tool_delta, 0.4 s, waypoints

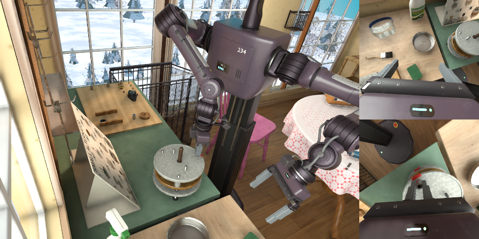R 150 679 760, 0 100 1, 3 1 -100, 16. L 303 577 456, -56 83 -8, -13 0 99, 110. Base. Camera 836, 6 57 82, 99 -11 0

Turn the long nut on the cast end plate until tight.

R500502500500501607484 L500500500499499501500 B500500500
